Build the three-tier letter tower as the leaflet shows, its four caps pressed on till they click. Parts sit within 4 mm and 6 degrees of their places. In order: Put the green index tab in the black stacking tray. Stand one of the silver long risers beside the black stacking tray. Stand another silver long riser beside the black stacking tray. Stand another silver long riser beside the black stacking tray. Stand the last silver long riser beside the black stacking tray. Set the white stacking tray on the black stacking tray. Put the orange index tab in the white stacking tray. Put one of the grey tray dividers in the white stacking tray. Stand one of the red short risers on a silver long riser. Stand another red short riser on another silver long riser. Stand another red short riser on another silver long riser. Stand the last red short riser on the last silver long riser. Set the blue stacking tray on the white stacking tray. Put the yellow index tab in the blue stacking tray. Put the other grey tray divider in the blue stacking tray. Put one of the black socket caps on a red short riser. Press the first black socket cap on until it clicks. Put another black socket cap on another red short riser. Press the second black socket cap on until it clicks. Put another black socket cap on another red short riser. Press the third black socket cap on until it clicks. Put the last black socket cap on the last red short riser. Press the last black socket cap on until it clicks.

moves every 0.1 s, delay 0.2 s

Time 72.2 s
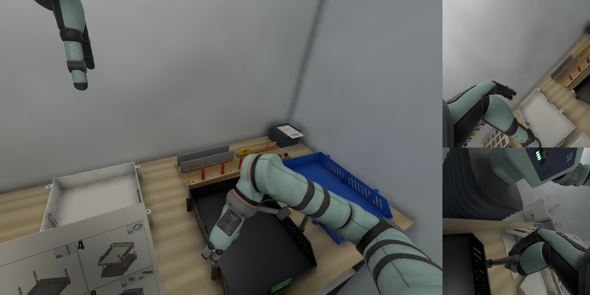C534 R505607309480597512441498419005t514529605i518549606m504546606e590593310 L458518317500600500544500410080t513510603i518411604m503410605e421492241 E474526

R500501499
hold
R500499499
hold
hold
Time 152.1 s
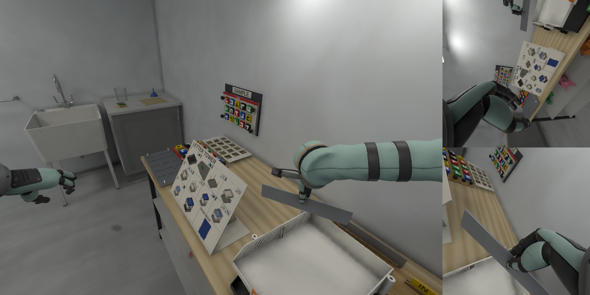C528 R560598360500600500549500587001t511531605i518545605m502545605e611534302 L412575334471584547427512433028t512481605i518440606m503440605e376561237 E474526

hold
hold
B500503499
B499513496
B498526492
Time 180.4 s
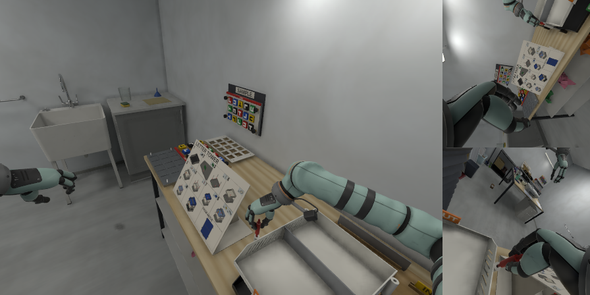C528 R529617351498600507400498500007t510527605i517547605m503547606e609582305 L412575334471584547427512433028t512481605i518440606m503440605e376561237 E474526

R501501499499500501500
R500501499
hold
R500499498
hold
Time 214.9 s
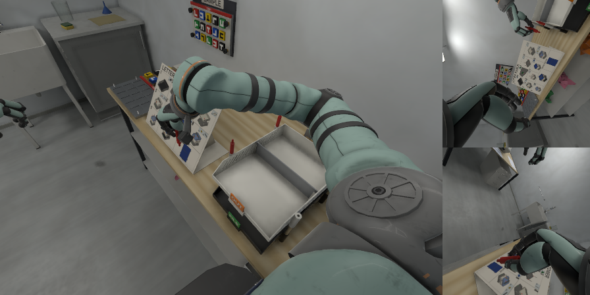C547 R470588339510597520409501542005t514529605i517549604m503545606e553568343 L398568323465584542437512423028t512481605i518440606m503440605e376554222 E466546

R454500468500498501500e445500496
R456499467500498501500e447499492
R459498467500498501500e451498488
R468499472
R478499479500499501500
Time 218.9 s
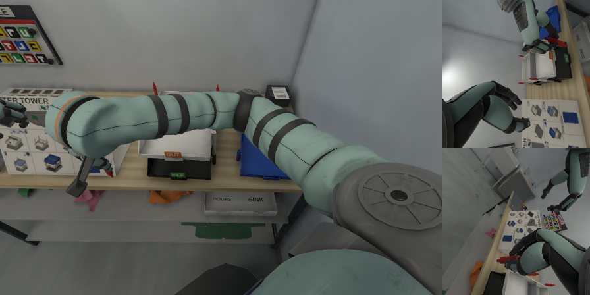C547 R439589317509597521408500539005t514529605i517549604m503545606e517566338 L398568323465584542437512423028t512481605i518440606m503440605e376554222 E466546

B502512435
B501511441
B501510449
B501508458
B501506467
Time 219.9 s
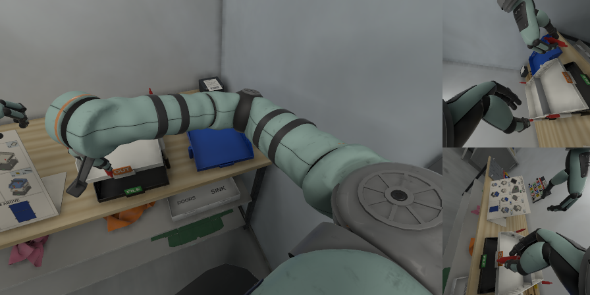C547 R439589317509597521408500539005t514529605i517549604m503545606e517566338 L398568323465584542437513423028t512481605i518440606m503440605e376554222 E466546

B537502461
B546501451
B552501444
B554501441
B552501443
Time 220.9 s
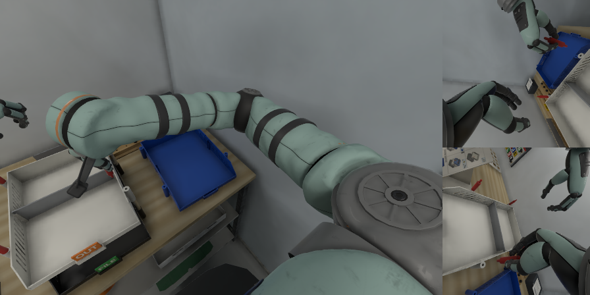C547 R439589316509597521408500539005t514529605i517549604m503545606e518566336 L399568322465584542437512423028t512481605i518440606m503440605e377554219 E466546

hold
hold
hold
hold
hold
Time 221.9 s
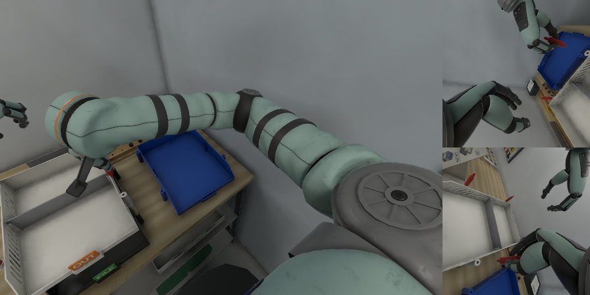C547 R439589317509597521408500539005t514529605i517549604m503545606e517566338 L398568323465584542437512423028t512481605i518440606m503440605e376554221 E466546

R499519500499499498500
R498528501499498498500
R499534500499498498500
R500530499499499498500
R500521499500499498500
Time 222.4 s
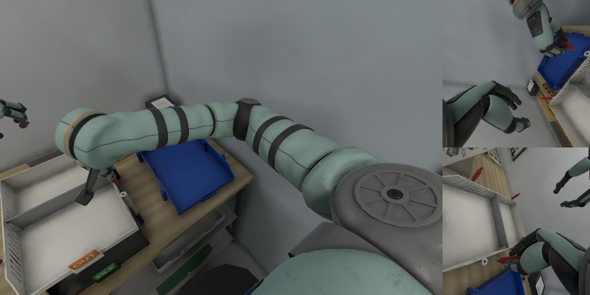C547 R438601317512597520407504537005t514529605i517549604m503545606e518573336 L398568323465584542437512423028t512481605i518440606m503440605e376554222 E466546

R501509499
R501502499500500500500
hold
hold
hold
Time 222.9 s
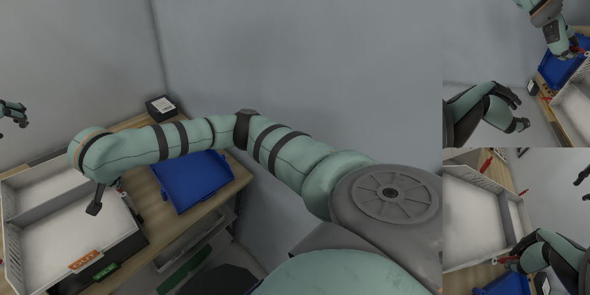C547 R437607317514597520407506536005t514529605i517549604m503545606e518577335 L398568323465584542437512423028t512481605i518440606m503440605e376554222 E466546

hold
R502498500
R503498500
hold
R502499500
R502499500
hold
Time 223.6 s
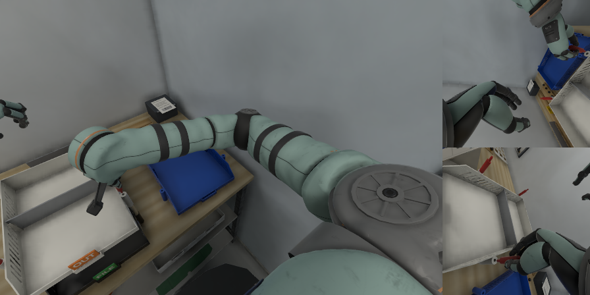C547 R438607317514597520407506536005t514529605i517549604m503545606e518577335 L398568323465584542437512423028t512481605i518440606m503440605e376554222 E466546

hold
R501501499
R500503499
R501504500
R501503500
hold
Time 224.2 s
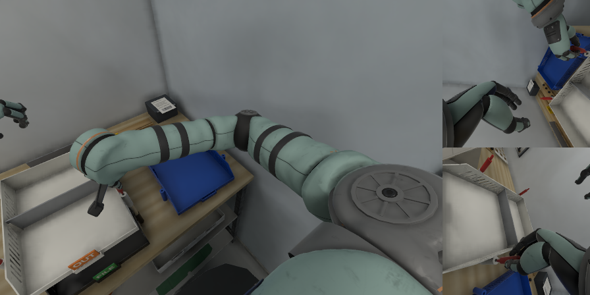C547 R438609317514597520407506536005t514529605i517549604m503545606e519578335 L398568323465584542437512423028t512481605i518440606m503440605e376554222 E466546

hold
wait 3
R501501500
R500502501
R500502501
R501501501
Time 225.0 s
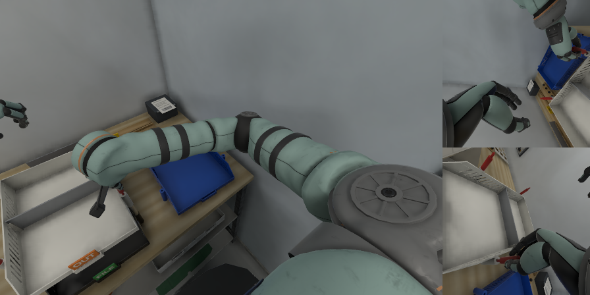C547 R437610318514597520407506536005t514529605i517549604m503545606e519579334 L398568323465584542437512423028t512481605i518440606m503440605e376554222 E466546

R501501501
R501501500
R501501499
R502501499
hold
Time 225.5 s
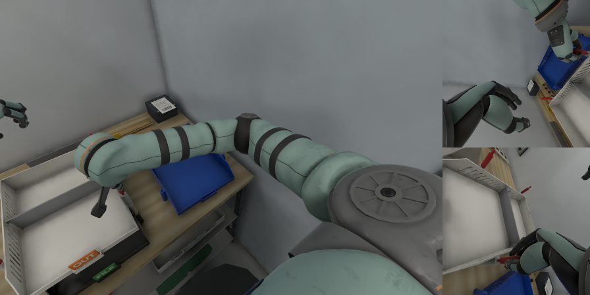C547 R437612318514597520407506536005t514529605i517549604m503545606e519579334 L398568323465584542437512423028t512481605i518440606m503440605e376554222 E466546

hold
hold
R501501499
R500503499499500500500
R500504500
R501504500
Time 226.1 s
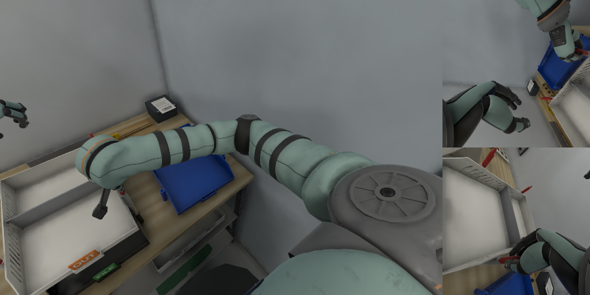C547 R437613318514597519407506536005t514529605i517549604m503545606e519580334 L398568323465584542437512423028t512481605i518440606m503440605e376554222 E466546

R502502499
R502500499
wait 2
R501499500t499500500i500500501m501500500
R501498500t500501500i500500501m500499500
R501497499t500499500i500501500m500501500
R502497499t500499500i500502499m500501500
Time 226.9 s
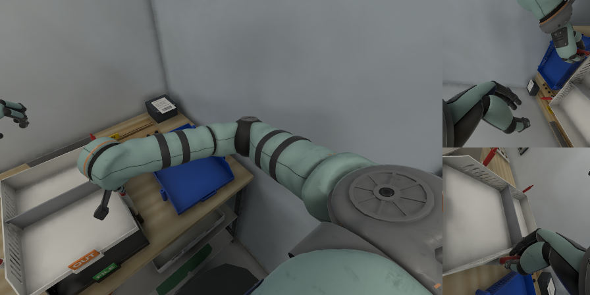C547 R437614318514597519407506536007t514528605i517550605m503546606e519581334 L398568323465584542437512423028t512481605i518440606m503440605e376554222 E466546

R502497499t500498499m500502499
R501496500t500498500i500503500m500503500
R501494500t499493499i500509500m500512499
R501492499t499491500i500511501m500513500
R501485499i500508501
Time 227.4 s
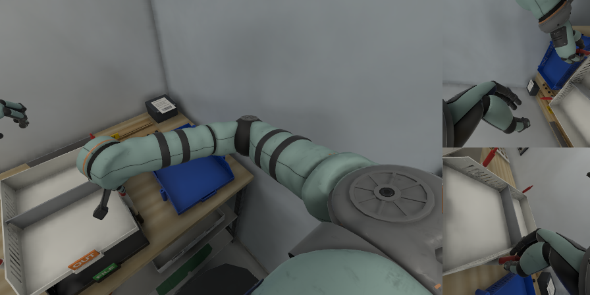C547 R437613318514597519407506536012t514526605i517553605m503549606e519580334 L398568323465584542437512423028t512481605i518440606m503440605e376554222 E466546

R501478500i500502501
R502475500t500499500
R502477499
R501485499
hold
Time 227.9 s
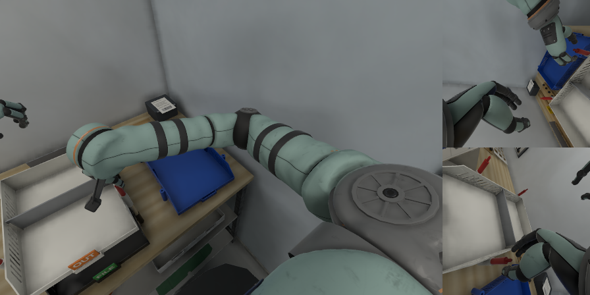C547 R437604318514597519407506536030t513518605i517561606m503561606e517574336 L398568323465584542437512423028t512481605i518440606m503440605e376554222 E466546

R502498500
hold
Re499508497
R501499499e497526488
Re494543477
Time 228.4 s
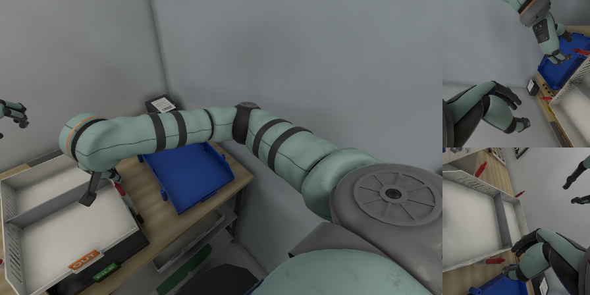C547 R437601318514597519407506536030t513518605i517561606m503561606e517574335 L398568323465584542437512423028t512481605i518440606m503440605e376554222 E466546

Re491548468
R501499499e489547462
Re486542457
Re485536453
Re488524462
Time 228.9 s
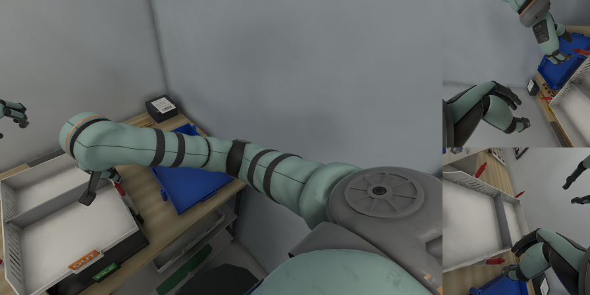C547 R437601318513597518407506536030t513518605i517561606m503561606e512598318 L398568323465584542437512423028t512481605i518440606m503440605e376554222 E466546

R502499500
R502499500
hold
hold
R508493508501498499500t500501500i500499500m500499500e504496510
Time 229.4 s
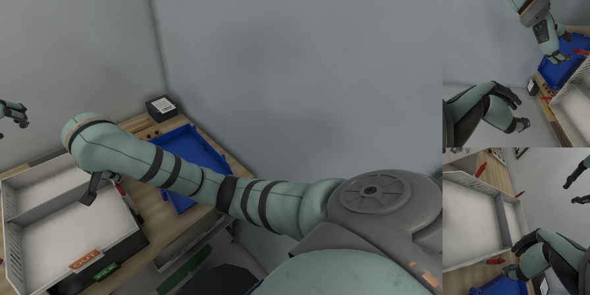C547 R437602318514597519407506536030t513518605i517561606m503561606e509604308 L398568323465584542437513423028t512481605i518440606m503440605e376554222 E466546

R515488517502495498500e511489524 L503499500
R522488528503492496500e523482537 L511504503500500502500
R528491538503490495500e529484536 L520510508499499503500
R531497542503489495500e530492524 L530517513497499506500
R531503543503489494500e529498516 L537524515496499509500
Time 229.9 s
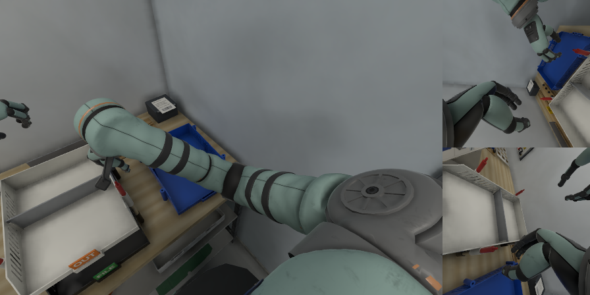C547 R444598328516596524404509528028t513519605i517560606m503560606e518598322 L401570325464583542437511423028t512481605i518440606m503440605e377555225 E466546

R530507542504489494500e528500511 L539527516496498510500
R528511541505489495500e528502508 L538529516496498510500
R526514541505489496500e527503505 L537530515496499510500
R525517540505489496500e525503503 L535532515496499510500
R525519539506489495500e522503502 L533534515496498510500
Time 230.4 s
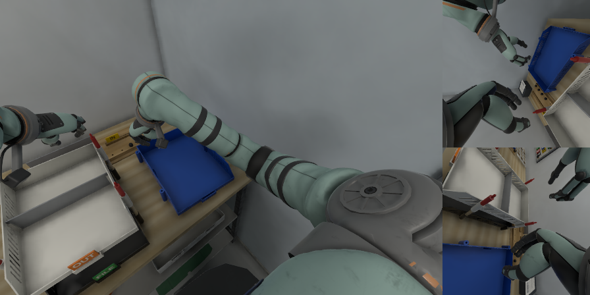C547 R459602352519592534402518508028t513519605i517560606m503560606e533599327 L419585333449579534439495421028t512481605i518440606m503440605e386560243 E466546

R524522539506489495500 L531536514496498509500
R522524539506489496500 L529538514496499509500
R520526538506489497500 L526540513496499510500
R519528536506489497500 L523542512496499510500
R518530535507489497500 L521543511496499508500
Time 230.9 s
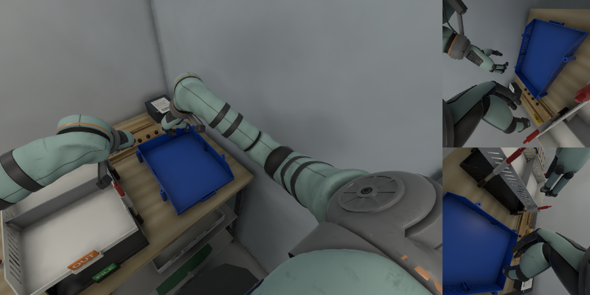C547 R473616376517586548404526488028t513519605i517560606m503560606e544599328 L436608342432569525445475420028t512481605i518440606m503440605e403568260 E466546

R516532534507489497500 L518545510497499505500
R513534533507489497500 L514546509499499503500
R511535532507489498500 L511547508500500501500
R509535529506489498500 L508546507
R506530522506491498500 L505537504
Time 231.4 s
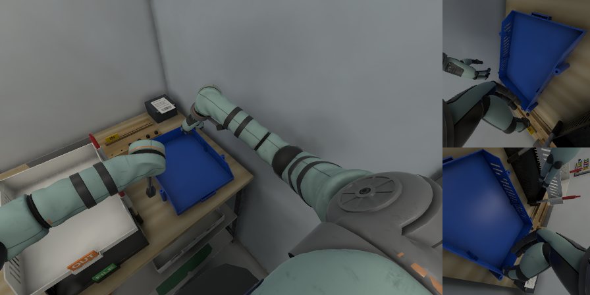C547 R480633395511580559409533473028t513519605i517560606m503560606e547599328 L444630348425563521449466421028t512481605i518440606m503440605e420580266 E466546

R503521514505494499500 L502526502
R501510505 L499514500
R499501499501499500500
hold
hold
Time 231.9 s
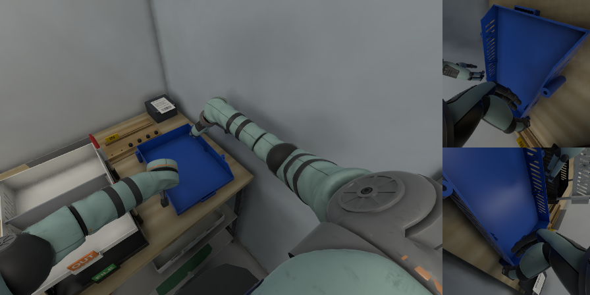C547 R483645405506575566414537466028t513519605i517560606m503560606e544598329 L447646350426564521449466421028t512481605i518440606m503440605e427585266 E466546

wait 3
L500498498
hold
R498498498
hold
R499497498
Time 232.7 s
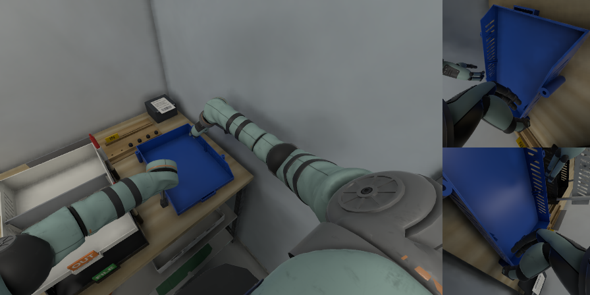C547 R482645405506575566414537465028t513519605i517560606m503560606e543598329 L447645350426564521449467421028t512481605i518440606m503440605e427585266 E466546

hold
hold
R500509499500499500500t500502500i501497500m500497500 L499508499t500496500i500502500m501502500
R499519500t500506500i501493500m500494500 L498519499t500493500i500506500m501505500
R499522499m500494500 L499522499m500505500
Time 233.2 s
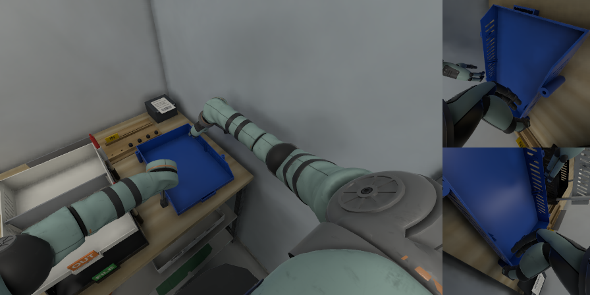C547 R482645405505575566414537465028t513519605i517560606m503560606e543598329 L446646350426564521449467421027t512481605i518440606m503440605e428585266 E466546

R499520498t500505500i500493500m500494500 L500520499t500494500i500506500m500505500
R500514498t500505500i500493500m500494500 L500513498t500494500i500506500m500505500
R500507498t500505500i500493500m500494500 L500507498t500494500i500506500m500505500
R500502498t500505499i500493499m500494499 L500503498t500494500i500506500m500505500
Rt500505499i500493499m500494499 Lt500497500i500502500m500505500
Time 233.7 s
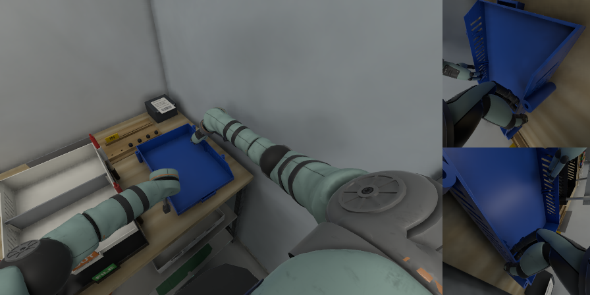C547 R482656405505575566414536465011t513527605i518549606m503551606e539599327 L446656351426564521449467421010t513471605i518449606m504448605e434589265 E466546

Rt499500500i499498500m500494500 Lt501497499i500503499m500501500
Rt500505498i499494498m501498499 Lt503482493i499512495m500505497
Rt502520492i498485493m501495496 Lt505469485i499520491m500509495
Rt504533483i498478488m501491494 Lt506463478i498526486m501513493
Rt505534480i498476485m501489493 Lt506467481i499526486m501514493
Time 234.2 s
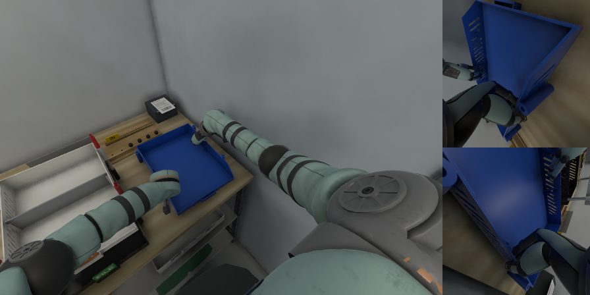C547 R482657405505575566414536464002t513530604i517544606m504545605e538599328 L446657351426564522448467421001t512466604i517452605m503451605e434589265 E466546

R500498498500500499500t505532481
Ri498477486m499488494 Lt504469481m500514493
R500498498m496488494
hold
hold
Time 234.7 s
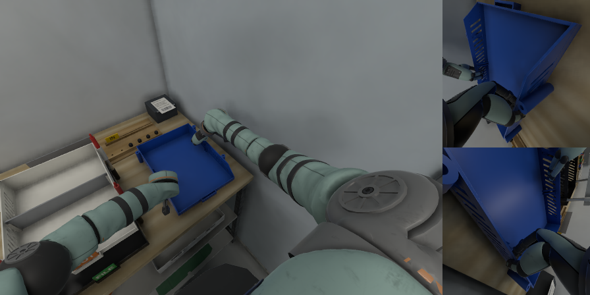C547 R482657405503576565414535463000t513532603i518543605m508545604e538598328 L446657351427564523447468422000t513465603i518453605m505451605e433589265 E466546

R500489498 L499490498e501493504
R499479498 L499480499
R496468499t505532482i498478487m497487493 L496468500
R492460499 L492459501
R487452500 L488452502
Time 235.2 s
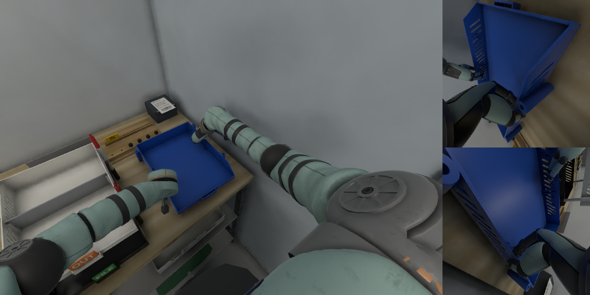C547 R482652405503576565414535463000t513532603i518543605m507545604e541598328 L446652351427565523447468422000t514465603i518453605m505451605e428586265 E466546

R483447501t506532482m502490495 L485447502
R482446500 L484445501e483472505
R481446498 L484445500e484470505
R480445495 L483445498499497502500
R479446492 L482445496
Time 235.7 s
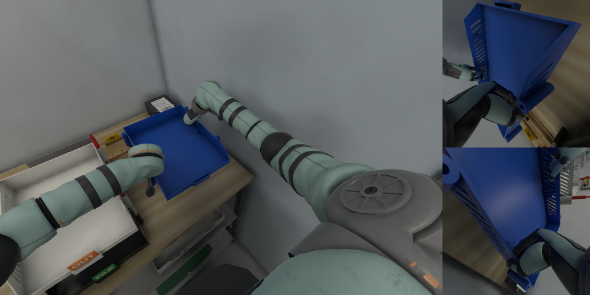C547 R473624406503576565414536463000t514532603i517543605m503545604e538589334 L438624352427565523447469422000t514465603i518453605m505451605e415573266 E466546

R477446489 L481446492
R475447486501501499500e477479505 L481447489
R474450481t504532482m501489494 L479449485
R472453476 L477451480499497502500
R469458471502501498500 L476456474
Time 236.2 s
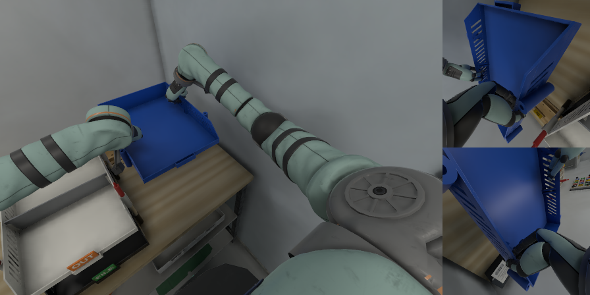C547 R463599402503576565414535462000t514531603i517543605m503545604e529578337 L429599348427565523447469421000t514465603i518454605m505452605e402560261 E466546

R467464466 L474462469498497502500
R466471460 L472470464
R465479456501501499500 L471477460
R464488454 L471486457
R465496452 L470494456499497502500
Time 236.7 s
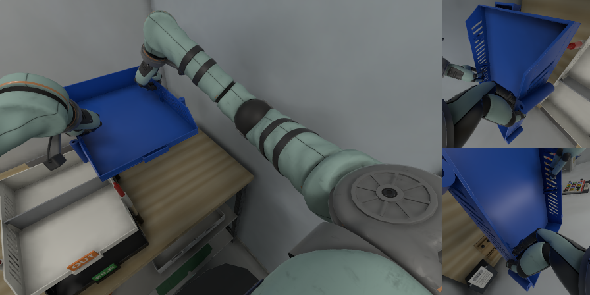C547 R447581387502576565415536461001t512531603i517543605m501545604e519572336 L414580332427564522448469421000t513466603i518454605m505453605e387551246 E466546

R465503453 L470501457
R465508454 L471505457
R466513455 L471509457
R467516456502501498500 L471513458
R467519457e477498484 L471516460
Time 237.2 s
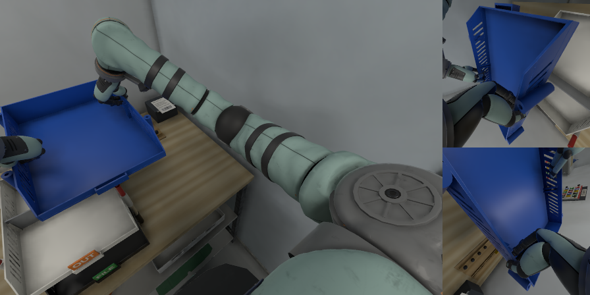C547 R429583364502576565415535461001t512531603i517543605m501546604e508574330 L398581308427564522449469420000t513466603i518455605m505453605e376551219 E466546

R469520460e481490489 L473517463
R476516468e483491490 L479513471
R483512477 L486509479
R492506488 L494503490
R498501495 Lt503468482i498522487m499512492
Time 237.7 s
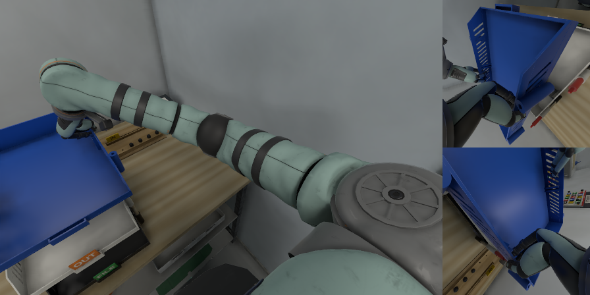C547 R414594346501576565416536460001t512531603i517543605m501546604e500574325 L383591290426564521449468420000t513466603i518455605m505453604e375551195 E466546

hold
hold
L503497499499498501500
hold
hold
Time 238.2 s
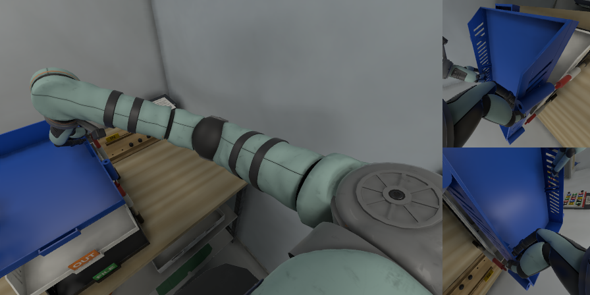C547 R412595344501577564416535460001t512531603i517543605m501546604e500574324 L381592288426564521449468420000t513466604i518455605m507453604e374551193 E466546

hold
R501497498503504498500 L501498501500500501500
R502497498504505497500 L499500502501501501500
R502498497505506497500 L498502502501502500500
R502499496505506497500 L497503502501502500500
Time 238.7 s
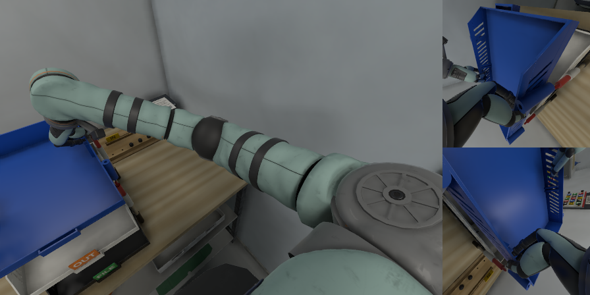C547 R412595344502576565415536461001t512531603i517543605m501546604e499573324 L381592288427565522448469420000t513466604i518455605m507453604e375551193 E466546

R502500496 L499503501501501501500
R501500497503504497500 L501501501501500501500
R501500498 L502499501
L502498500
Rt504533482m503487493
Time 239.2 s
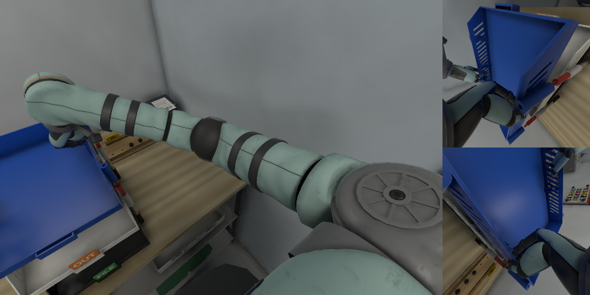C547 R413595344507574567414539466001t512531603i517543605m501546604e499574323 L379595289429565527445473421000t513466604i518455605m507453604e375553191 E466546

hold
L503496500
hold
hold
R501498498502502499500
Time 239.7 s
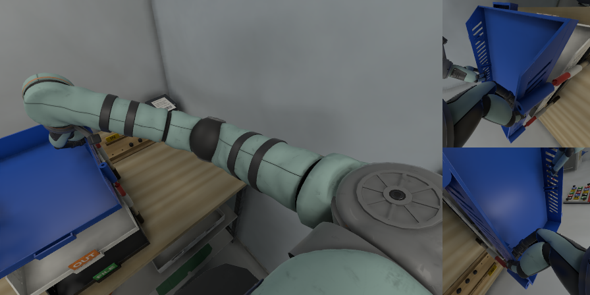C547 R413596343507574567414538466001t512531603i517543605m508546604e499574323 L379596289429565527444473421000t513466604i518455605m507453604e375553191 E466546

R502498498503502500500 L503496501500499503500t504468482m497513493
Rt505533482m497486492 L504495501500499504500
R501498499
Lm497514492
R501498498i498478487m500487493
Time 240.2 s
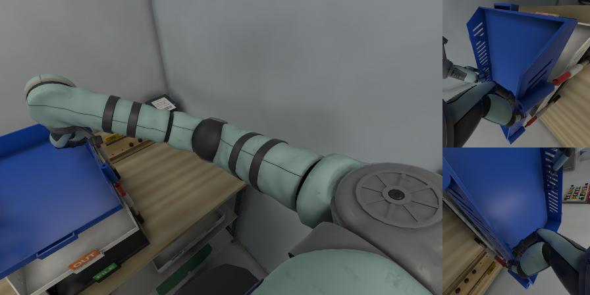C547 R413596344505574568413537467001t512531603i517543605m504546604e499574324 L379595289428564528445472421000t514466604i518455605m508453604e375553191 E466546

Lm498512493
Lm502508496
Rt505533482m497486492 Lm503507497
hold
Lm501510495
